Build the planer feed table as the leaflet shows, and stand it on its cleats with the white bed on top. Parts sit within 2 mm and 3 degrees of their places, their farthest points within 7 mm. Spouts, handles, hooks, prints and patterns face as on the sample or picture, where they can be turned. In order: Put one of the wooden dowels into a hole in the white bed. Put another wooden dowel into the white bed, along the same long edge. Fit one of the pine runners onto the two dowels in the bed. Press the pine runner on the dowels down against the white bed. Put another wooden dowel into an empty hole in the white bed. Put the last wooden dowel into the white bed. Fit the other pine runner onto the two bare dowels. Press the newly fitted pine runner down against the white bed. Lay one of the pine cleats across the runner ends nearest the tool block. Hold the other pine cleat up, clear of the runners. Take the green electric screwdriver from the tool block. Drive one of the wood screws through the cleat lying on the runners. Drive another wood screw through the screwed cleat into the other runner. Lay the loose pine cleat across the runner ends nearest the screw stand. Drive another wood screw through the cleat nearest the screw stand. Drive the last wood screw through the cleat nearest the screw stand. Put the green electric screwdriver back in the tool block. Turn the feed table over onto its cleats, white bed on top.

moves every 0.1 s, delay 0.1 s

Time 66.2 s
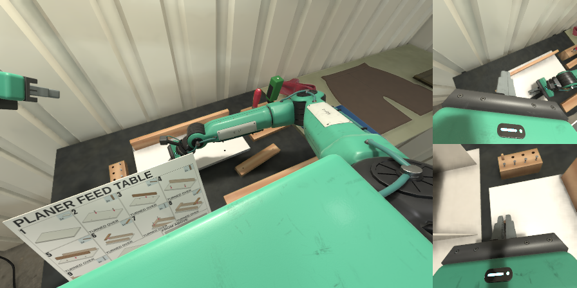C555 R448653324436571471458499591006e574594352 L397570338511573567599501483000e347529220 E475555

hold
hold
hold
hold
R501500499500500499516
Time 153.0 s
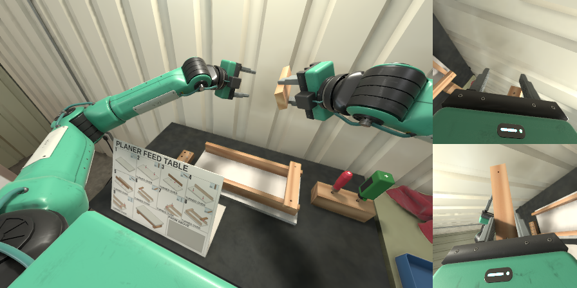C544 R546552356465539585541588477043e644548261 L532567398581534547521407531069e403576345 E523544

R528494488494504516500 L542482477492515498500e534493514
R527494489494504517500 L537481468490513500500e532492512
R527494489494504517500 L533484461489509501500e531492510
R527495489494505516500 L534493459491503501500e529496508
R526495490495505516500 L535502463494498499500e531499507
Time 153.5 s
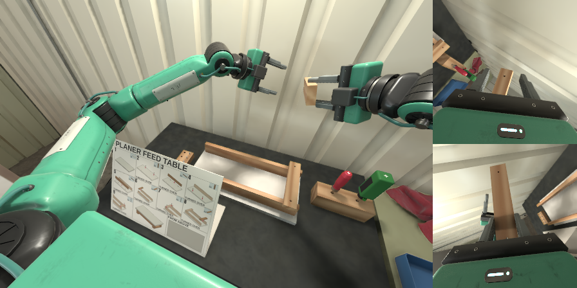C544 R561550350459537584509593464043e652553246 L553559384591537521526412540069e419571352 E523544

R526495490495504516500 L532508472498495498500
R524495491495504515500 L527509482500494497500
R517495493496503510500e505501483 L518506490501496497500
R509498496498502506500e502499491 L508504494501498498500
R502498498 L501501497
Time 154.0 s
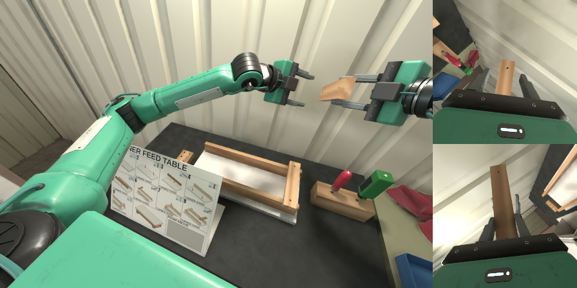C544 R574548346456534583482587455043e656556233 L569562372590535525521414546069e432574355 E523544

hold
hold
hold
hold
hold
hold
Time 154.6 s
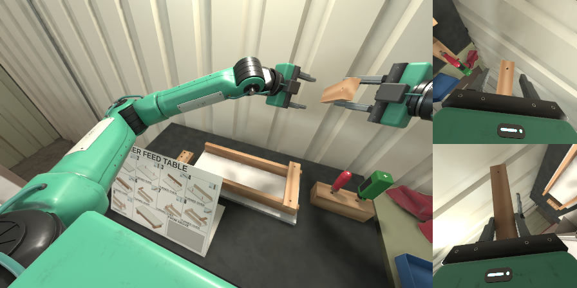C544 R575548346456533584479587455043e657557232 L570563371590534526520413546069e433575355 E523544

hold
hold
L497499500
hold
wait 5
L503499497
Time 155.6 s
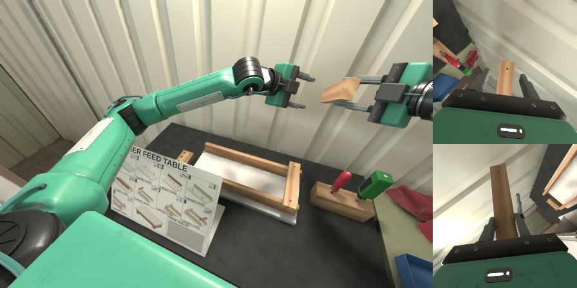C544 R575548346456533583479587455043e657557232 L569563372590534526520413546069e433575355 E523544

L508498495500500500493
L516497493
L522496492500500500493
L523497491e524496502
L521497492e523497501
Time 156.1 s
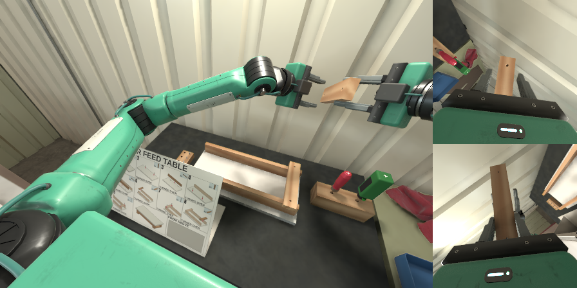C544 R575548346456533584479587455043e657557232 L578562369590534526520413546058e440575355 E523544

L514496494e517500500
R498498499500500500500 L507497496e509499500
Le504499500
hold
L498499499500500500460
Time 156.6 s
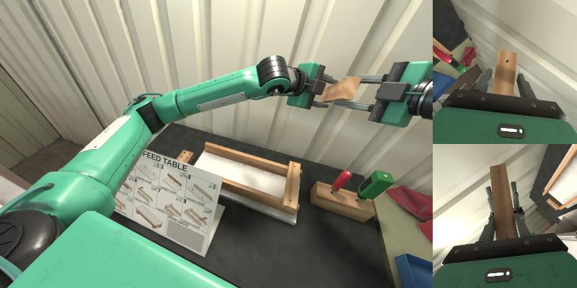C544 R575548346456533583479587455043e657557232 L583561367590534526520413546058e447573356 E523544

L499499499500500500460
L499499499501500500460
L499499499501500500490
L498499498500500500490
L498499499500500500490
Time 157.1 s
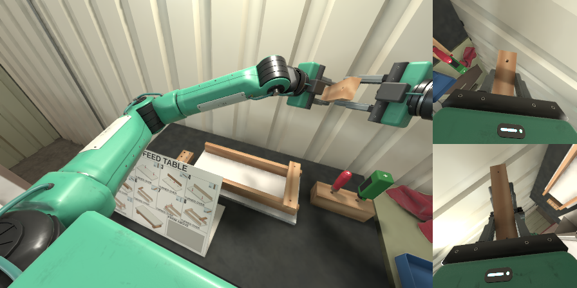C544 R575548346456533584479587455043e657557232 L584561367590534526520413546043e447573356 E523544

L499499499
hold
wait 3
R498499499500499500524
hold
hold
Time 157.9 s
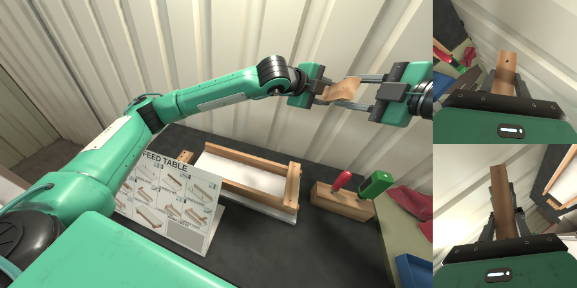C544 R575547346456533583479587455056e657557232 L584561367590535526520413546043e447573356 E523544

hold
R501499498
R506499496
R516501492498501499500
R528504487496502499500
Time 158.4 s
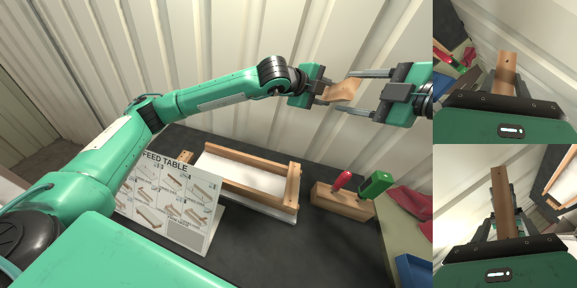C544 R577548345455534583480586454067e657557230 L584561367590535526520413545043e447573355 E523544

R533511486493502498500
R531519488489504497500
R526525491485505496500
R522527494483506495500e500493499
R521528495483506495503
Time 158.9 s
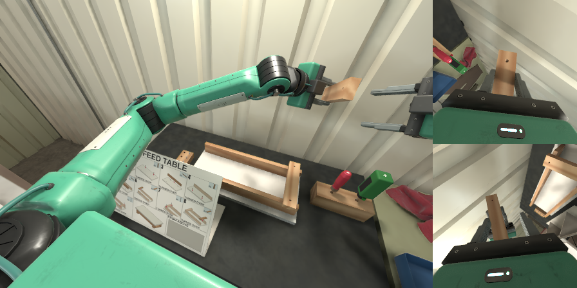C544 R594558339463552577480577439067e659557220 L584561367590535526520413545043e447573356 E523544

R520527494483506496500
R520527492483506496500
R521527492483506496500
R521527493483506496500
R520527493483506495500
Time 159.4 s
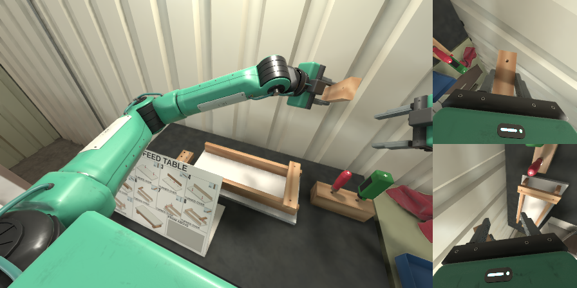C544 R606573336476576560477556420070e658555221 L584561367590535526520413545043e447573356 E523544

R520526493483506495500
R520525492483506496500
R520525492483506496503
R520526492483506495500e497497515
R520525492483506495500e496496517
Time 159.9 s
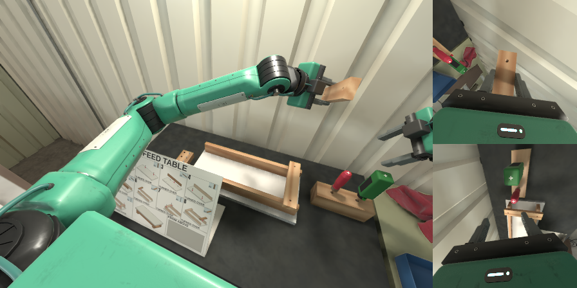C544 R618588333488593535471530409073e657554227 L584561367590535526520413545043e447573356 E523544

R520524491483506495500
R520524491484506496500
R519523492485506496500
R515518493487505496500
R509511495491503497500
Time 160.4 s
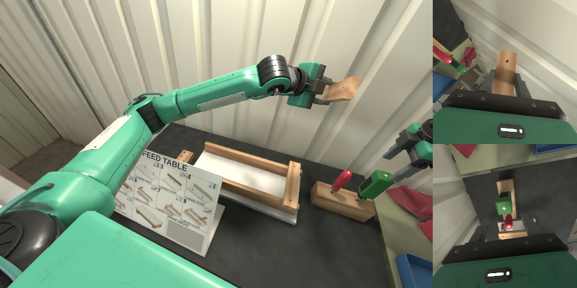C544 R630601329498600506462505407073e656554235 L584561367590535526520413545043e447573356 E523544

R504505497
hold
R499499499500500500500
hold
hold
hold
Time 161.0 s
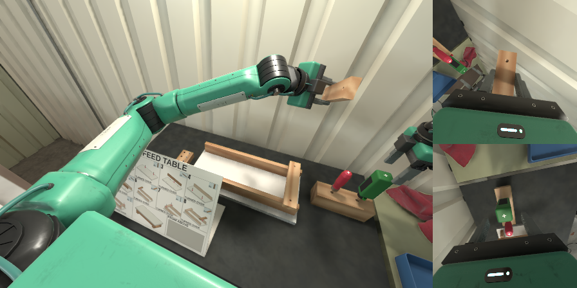C544 R632604328500600500461500408073e655554237 L584561367590535526520413545043e447573356 E523544

hold
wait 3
R499504499500500499495
R498510500500501499487
R498519500 L498499499
R498526501
